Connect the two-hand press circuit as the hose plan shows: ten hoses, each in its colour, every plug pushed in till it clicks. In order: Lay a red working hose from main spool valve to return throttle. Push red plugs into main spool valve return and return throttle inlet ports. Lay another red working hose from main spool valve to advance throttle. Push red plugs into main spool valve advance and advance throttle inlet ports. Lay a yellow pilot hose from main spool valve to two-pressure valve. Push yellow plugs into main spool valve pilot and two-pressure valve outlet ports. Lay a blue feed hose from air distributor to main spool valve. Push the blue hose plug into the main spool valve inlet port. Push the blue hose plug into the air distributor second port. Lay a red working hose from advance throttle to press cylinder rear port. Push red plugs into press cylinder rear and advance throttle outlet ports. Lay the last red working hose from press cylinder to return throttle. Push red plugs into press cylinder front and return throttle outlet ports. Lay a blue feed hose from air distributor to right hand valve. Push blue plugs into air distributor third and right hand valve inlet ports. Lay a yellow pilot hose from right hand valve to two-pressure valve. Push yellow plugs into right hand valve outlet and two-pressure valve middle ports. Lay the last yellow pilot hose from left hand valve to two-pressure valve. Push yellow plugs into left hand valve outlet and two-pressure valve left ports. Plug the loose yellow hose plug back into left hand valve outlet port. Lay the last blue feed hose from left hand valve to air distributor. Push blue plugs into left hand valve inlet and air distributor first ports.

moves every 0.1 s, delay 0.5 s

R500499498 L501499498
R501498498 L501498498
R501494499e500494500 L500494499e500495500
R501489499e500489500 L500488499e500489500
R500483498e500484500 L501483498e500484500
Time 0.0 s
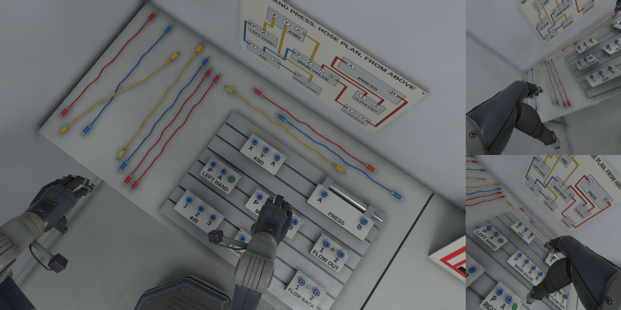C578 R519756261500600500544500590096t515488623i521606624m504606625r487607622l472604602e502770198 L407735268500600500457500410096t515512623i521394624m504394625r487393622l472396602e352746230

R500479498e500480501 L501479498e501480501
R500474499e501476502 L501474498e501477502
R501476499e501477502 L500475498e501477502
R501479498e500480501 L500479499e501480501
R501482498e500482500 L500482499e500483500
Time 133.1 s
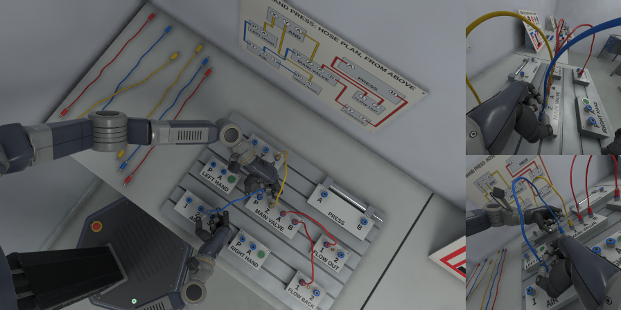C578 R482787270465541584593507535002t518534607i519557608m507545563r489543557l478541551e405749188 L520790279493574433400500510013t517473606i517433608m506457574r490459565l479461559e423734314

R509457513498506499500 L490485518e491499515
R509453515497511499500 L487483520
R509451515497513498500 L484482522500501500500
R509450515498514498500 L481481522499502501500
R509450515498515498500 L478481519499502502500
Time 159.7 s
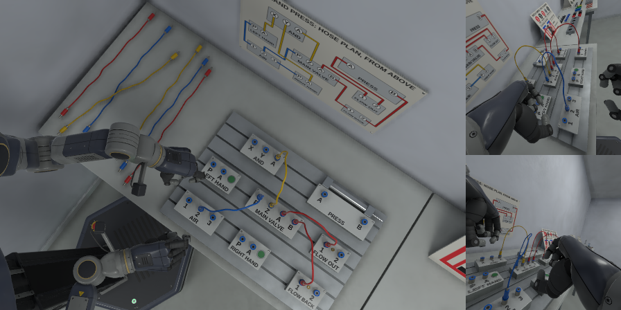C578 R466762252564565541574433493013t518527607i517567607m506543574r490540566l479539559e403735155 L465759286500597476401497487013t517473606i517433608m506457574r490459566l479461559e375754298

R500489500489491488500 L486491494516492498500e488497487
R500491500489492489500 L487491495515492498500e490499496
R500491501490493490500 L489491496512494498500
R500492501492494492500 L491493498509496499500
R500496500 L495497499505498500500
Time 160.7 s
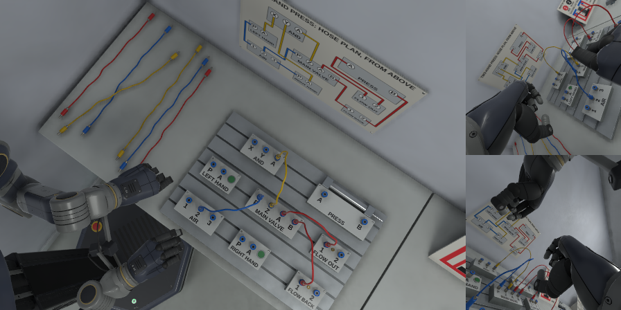C578 R467749251576553539536417543013t518527607i517567607m506543574r490540566l479539559e408727144 L450745283509596526409518464013t517473606i517433608m506457574r490459566l479461559e366753277

L500501500
L500502501
hold
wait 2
B501500502
B502500509
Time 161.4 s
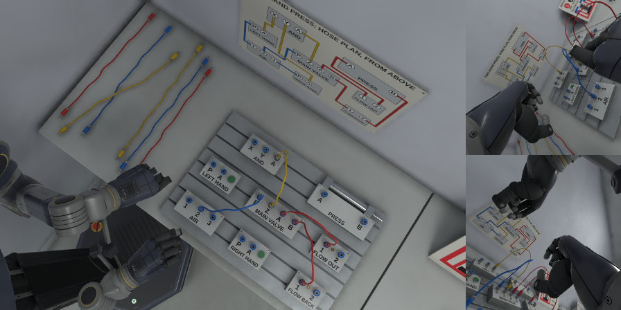C578 R467749251576553539535417543013t518527607i517567607m506543574r490540566l479539559e408727144 L450745283509596527409519463013t517473606i517433608m506457574r490459566l479461559e366753277

B505499518
B508498527
B510498535
B512498542
B514498550
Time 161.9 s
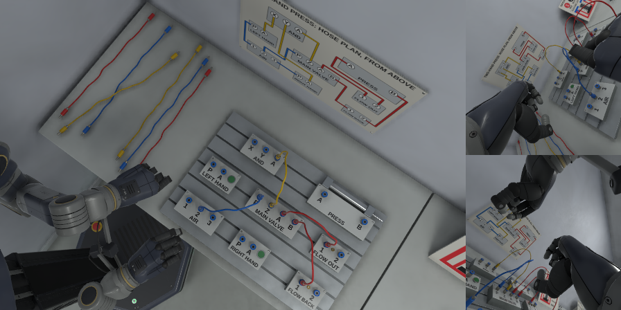C578 R467749252575552540535417543013t518527607i517567607m506543574r490540566l479539559e409727144 L450745284508596527409519462013t517473606i517433608m506457574r490459566l479461559e366753277

B516498557
B518497562
B520497567
B521497572
B521497576
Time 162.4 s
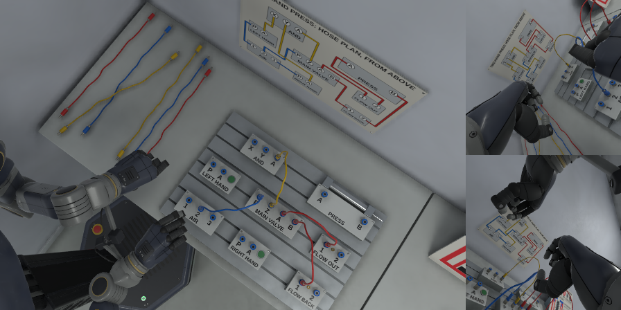C578 R469749266568552551528417548013t518527607i517567607m506543574r490540566l479539559e427727150 L447745294504596528416519450013t517473606i517433608m506457574r490459566l479461559e365753276

B522497578
B523497579
B523497579
B522497579
B522497578
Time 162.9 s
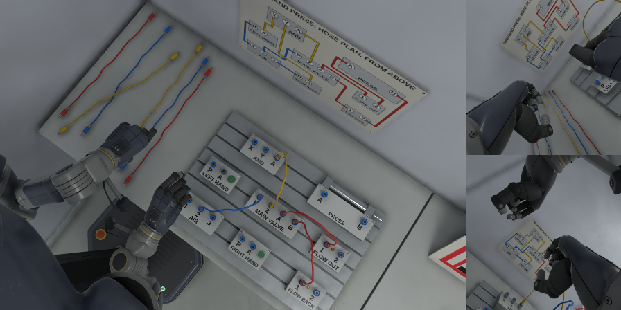C578 R468749291553553567515417554013t518527607i517567607m506543574r490540566l479539559e458727169 L439745313497596528432519429013t517473606i517433608m506457574r490459566l479461559e365753273

B522497575
B521497572
B519498568
B517498562
B516497556
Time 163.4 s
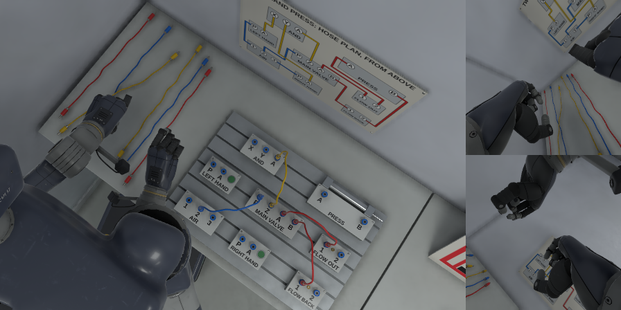C578 R457749319530553580498417556013t518527607i517567607m506543574r490540566l479539559e485727199 L423745331488596526457519412013t517473606i517433608m506457574r490459566l479461559e365753270

B514497549
L500499499 B512498542
B510499534
B508499526
B505499518
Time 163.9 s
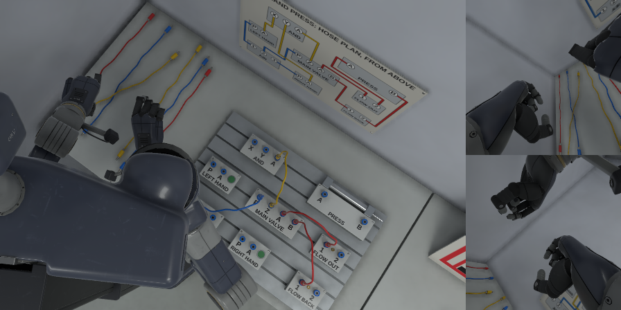C578 R443749338509553585484417553013t518527607i517567607m506543574r490540566l479539559e499727229 L406746341482596522480519404013t517473606i517433608m506457574r490459566l479461559e365753268

B502499509
hold
hold
hold
hold
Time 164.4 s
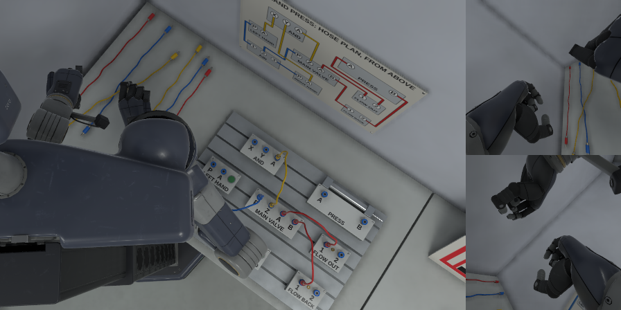C578 R434749346499553585477417551013t518527607i517567607m506543574r490540566l479539559e504727245 L398745345480596520492518402013t517473606i517433608m506457574r490459566l479461559e366753267

R499501502500500499500 L498501499
R496504512499498496500 L494505494499498502500
R493507523497495492500 L489509487498497504500
R490510533496494489500 L483513482497496506500
R488513539496493487500 L479516478497494507500
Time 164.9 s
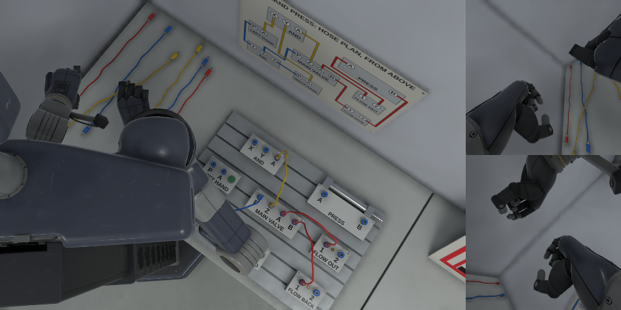C578 R434749346498552585477417551013t518527607i517567607m506543574r490540566l479539559e504727245 L398745344479596520493519402013t517473606i517433608m506457574r490459566l479461559e366753267

R487516543496492486500e458527510 L476519475497494508500
R488517544496493487500e450526511 L476519475497495508500
R492513535497494490500e459520513 L480515481497496506500
R496509524498495493500e476513513 L486512488498497504500
R498508519498496494500e494511518 L490510491499497504500
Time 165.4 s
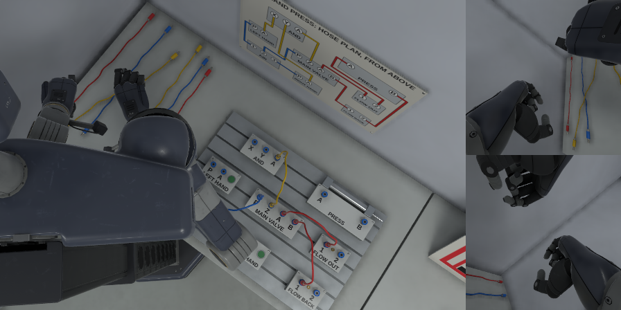C578 R430754360500557582460425552013t518527607i517567607m506543574r490540566l479539559e495736248 L390751337470594514498514401013t517473606i517433608m506457574r490459566l479461559e364748252

R498508518499497495500e509510525 L491510491498497504500
R498509519499497494500e514510529 L490511492498497503500
R499513524497496492500e511510534 L487516494498497504500
R498516529497495491500e507510538 L483521496498497505500
R498517531497495491500e501509536 L483523499498496505500
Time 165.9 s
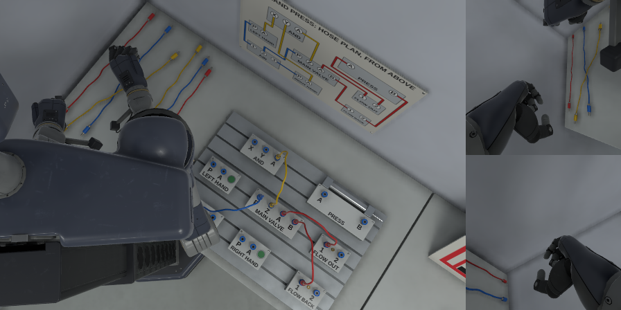C578 R426762378503561579442437551013t518527607i517567607m506543574r490540566l479539559e478746256 L380759327460591508504510401013t517473606i517433608m506457574r490459566l479461559e359739236

R500516528497495492500e495507529 L487522504498496505500
R501515525498496492500e491506523 L490520509498497505500
R503514524498496492500e485505520 L491519510498497504500
R503512521498496493500e477505515 L493516510499497504500
R502511517498497494500 L495513511499497503500
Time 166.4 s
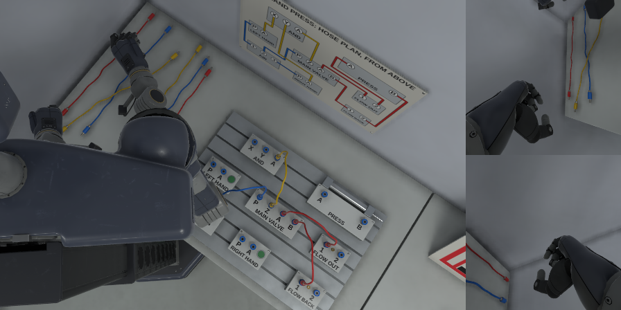C578 R426769392506564577429448549013t518527607i517567607m506543574r490540566l479539559e482751275 L372769324452588501510507401013t517473606i517433608m506457574r490459566l479461559e357735232

R502510515499498495500 L497511510499498503500
R502510513499497495500 L497510510499498503500
R503510514499497495500 L497510510499498502500
R502510517499497494500 L497511511499498502500
R503515524498496491500e457490529 L497516517498497504500
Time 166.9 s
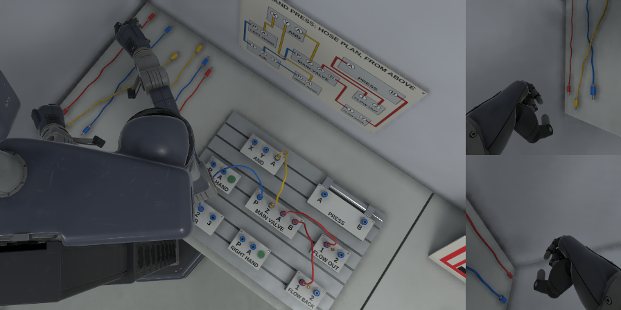C578 R427777405509567574420461545013t518527607i517567607m506543574r490540566l479539559e471754284 L367778330445584495515504401013t517473606i517433608m506457574r490459566l479461559e361740237

R504521533497494489500e459486542 L497522524497496506500
R504523537497493488500e470484550 L496523526497495507500
R505523536496493487500 L495522525497495507500
R505520531496493487500 L496519521497495507500
R504516526497494487500 L497516517498495506500
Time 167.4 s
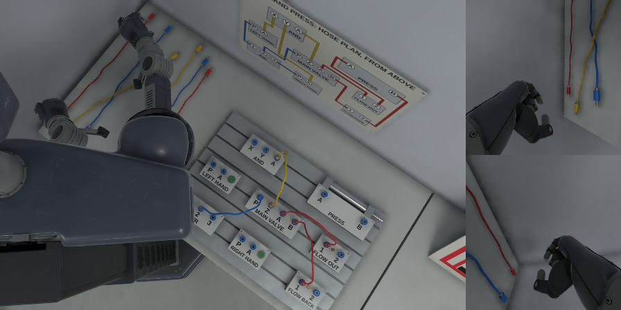C578 R428785414512568572413472541013t518527607i517567607m506543575r490540566l479539559e447752292 L365785337441580490520502402013t517473606i517433608m506457574r490459566l479461559e364746247

R503512520498496491500 L497513514499497504500
R503509515499498496500 L497509511
R502505508 L499505505
L500502501
hold
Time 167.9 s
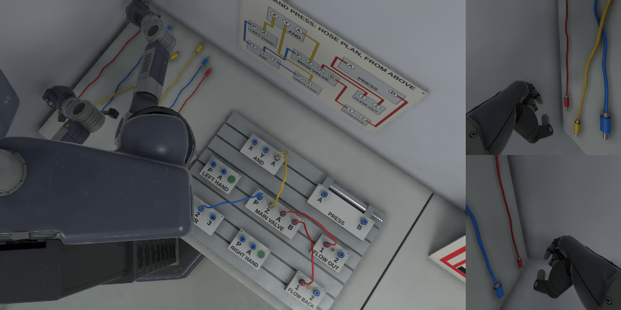C578 R430797434519569569405496530013t518527607i517567607m506543575r490540566l479539559e438743318 L363797350432570479529500404013t517473606i517433608m506457574r490459566l479461559e361754270

L500499499
R500500499
hold
hold
hold
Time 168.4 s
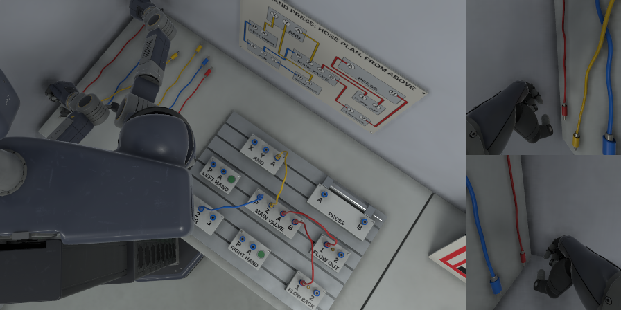C578 R431800438521569569404500529013t518527607i517567607m506543575r490540566l479539559e439740325 L362800353431569479530500405013t517473606i517433608m506457574r490459566l479461559e360754275

hold
hold
L501499499
hold
L501499499
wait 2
R498508498500501500500 L498509497500499500500
R495518497500502500500 L496519496500498500500
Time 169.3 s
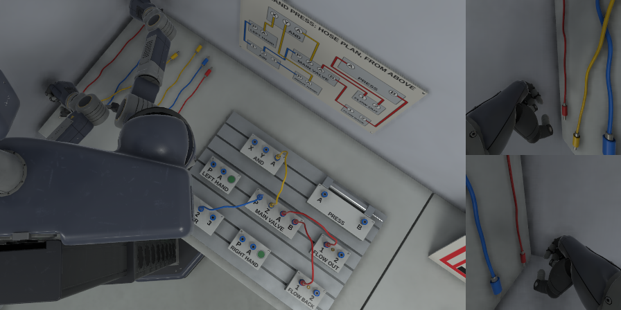C578 R431800438521569569404500529013t518527607i517567607m506543575r490540566l479539559e439740325 L362800353431569479530500404013t517473606i517433608m506457574r490459566l479461559e360754275

R494523497500503500500 L496524496500497500500
R495523497500503500500 L496525496500497500500
R497520497 L498521497
R500515498 L500516498
R501508498 L501508499
L500502499
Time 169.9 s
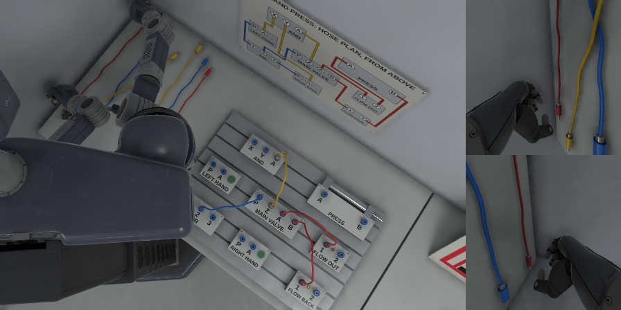C578 R429807438523570568405500531013t518527607i517567607m506543575r490540566l479539559e440740326 L361807352432569477532500405013t517473606i517433608m506457574r490459566l479461559e359754276

hold
R500500499
Rt501504500i500496500 Lt501496500i501504500
Rt501505500 Li501505500
Ri501495500 Lt501496500
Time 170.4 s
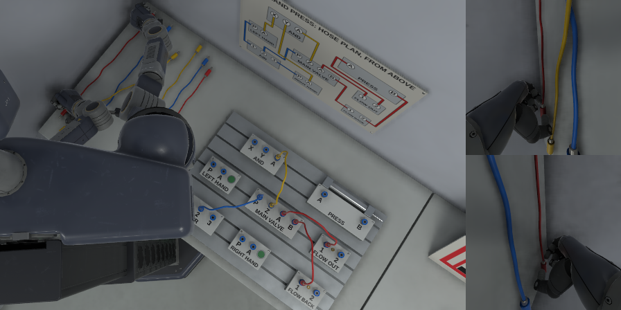C578 R428814437523569568405500533013t517527606i517567607m506543575r490540566l479539559e443739329 L360814351432569476534500406013t517473606i517433608m506457574r490459566l479461559e359754278

Ri501495500 Lt500497500i500505500
Li500505500
Rt500501500i500496500
Rt500502500i500496500 Lt501498500i500499500
Rt500503500i500496500 Lt501499499i501502499m500500499r500500499
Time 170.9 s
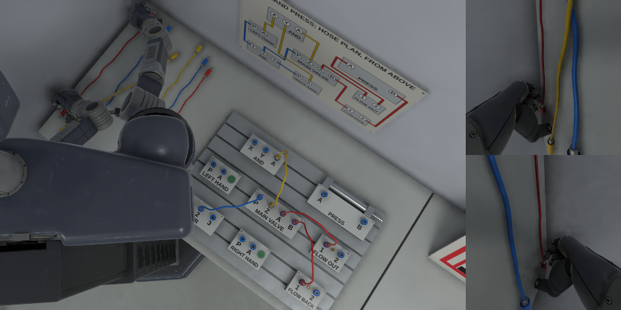C578 R428814437523570568405500532008t517531606i518564607m507543574r490540566l479539559e443739329 L360813352432569476533500406008t517470606i518437607m506457574r490459566l479461559e359754278

Rt501500500i500499500 Lt501496497i501506497m500500497r500500497l500499498
Rt501503498i501496498m500500498r500500498l500500498 Lt501493496i501509496l501500497
Rt501507496i501493496m500500497r500500497 Lm500500497r500500497l501499497
Rt501508496m500500497l501500497 Lt501492497i501507498m500500497r500500497l501499498
Rt501509497i501492497m500500497r500500497 Lm500500497l500500498
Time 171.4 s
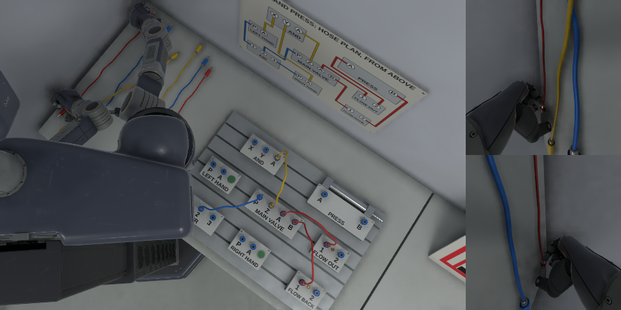C578 R428814437523570568405500532003t517533606i518559608m507543574r490540566l479539559e443739329 L360813352432569476534500406004t517467606i518439607m506457574r490459566l479461559e359754278

Rm500500497r500500497l501501498 Lm500500497r499500497l500500498
Rm500500497l501500498 L501501499i501508497m500500497l500500498
R500500499t502509496m500500497r500500497l500500498 L501501500m500500497r500500497l500499498
R500500498 L501501500
Rm500500497r500501497l500500498 L501501500t502492496m500500497r500499498l500499498
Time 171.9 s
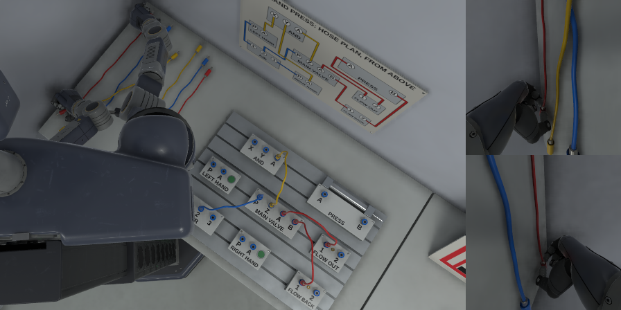C578 R428814437523570568405500532002t517534606i518558607m507543571r490540563l479539557e443739329 L360814352432569476533500406002t517466605i518442606m507457569r491459561l479460555e359754278

hold
Rm500500497l500501498
Lm500499499r500499499l500499499
Rm500501498r499501499
hold
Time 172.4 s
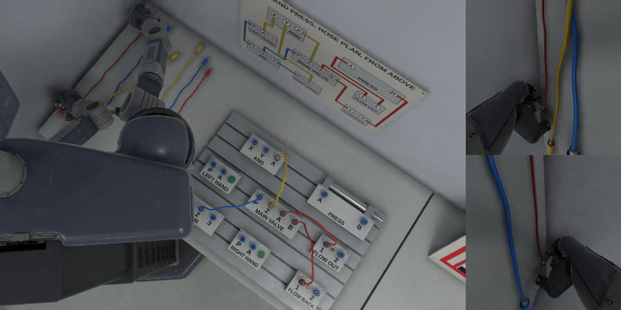C578 R428814437523570568405500533002t517534606i518558607m507543567r490540559l479540554e442739328 L361814352432569476534500406002t517466606i518442607m507457565r490459558l479459552e358755279

Rm500501499l500501499 Li501507497m500499500r499499499
Rm500501499r500501499
Re506502500
Re510504499
Re510504499
Re510504499
Re510504499
Re509504499
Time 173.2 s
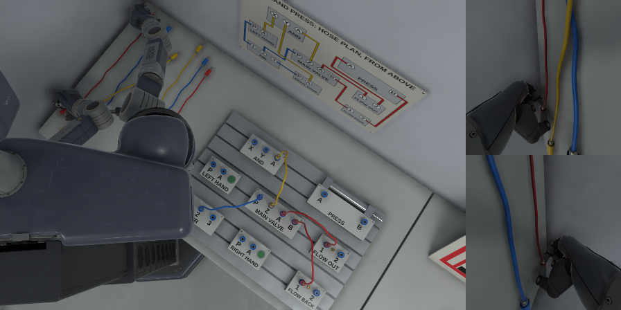C578 R428813437523570568405500533002t517534606i518558607m507545563r490542556l478542551e443739328 L361814352432569476534500406002t517466606i518442607m507455563r490457556l478458551e358754279

hold
hold
hold
R498491497 L502494500
R497481494 L503487501
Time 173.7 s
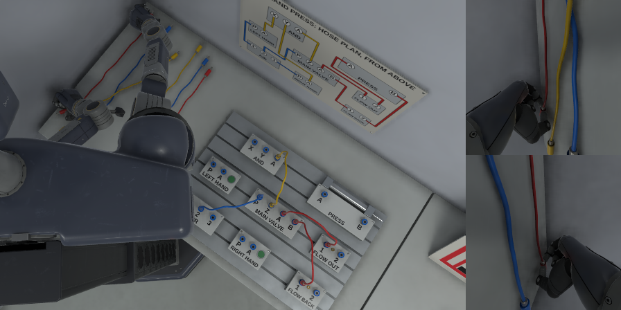C578 R428814437524570568405500533003t517534606i518558607m507545562r490542556l478542551e449742327 L361814352432569476534500406002t517466606i518442607m507455563r489457556l478458551e358754280

R498472491500502502500t501506497i501495498r500501500 L503480498500500499500i501507498
R499468488499504505500t500503498i500497499 L503475493500501498500t501494497i500504499
R500466487498506509500t500504497 L504472488500503494500t501495498i500503500
R502466487497509513500t501505497i501496498 L504471483500505490500
R503466486496510515500t501506497i501495498 L503470480501506488500t501495497
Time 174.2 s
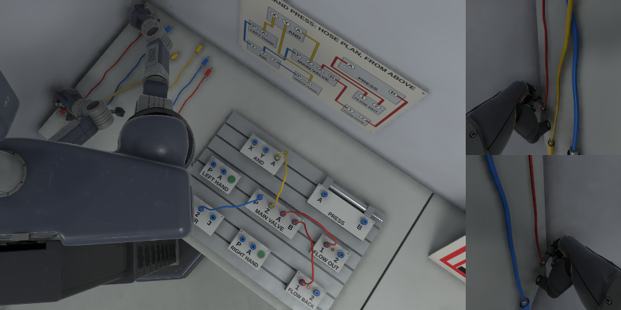C578 R427811436523570568405500532003t518534607i518558607m507545562r490542556l478542551e448744323 L361812352432569476533500406002t517466606i518442607m507455563r489457556l478458551e358754279

R504466485496510515500t501507497i501494497 L502470478501507488500t501494497i501505498
R506467484496511515500t500508496i501493496 L504470478500507488500i501506497
R509469482496511515500t501509496i502492496 L506470479500506488500t501493496i501507496
R512472480497510515500t501509495 L510469484500506488500t501492496i502508496
R514474478497510514500t501510495i501491496 L515469491501507487500t501493496i502507496
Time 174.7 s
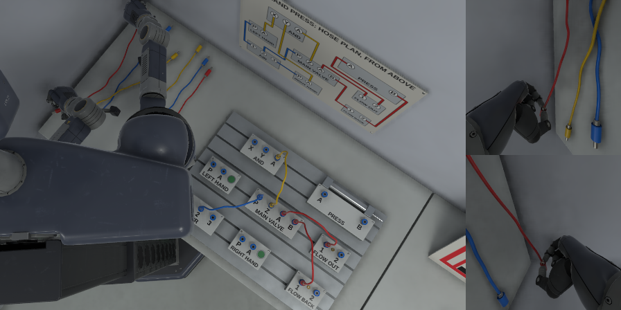C578 R427794430519576563411487543003t518534606i518558608m507545562r490543556l478542551e447749311 L364798347440577479528496404002t518466606i518442608m507455563r489457556l478458551e364751261

R517476477496510515500 L520471497500507487500t500494497i501506497
R519478476496510515500 L523474503500506488500t500495497i500505497
R520480476496510515500 L524476508500506487500t500496498i500504498
R520482475496510515500 L524478512500507487500
R521483475496511515500 L524480514500507487500i501503498
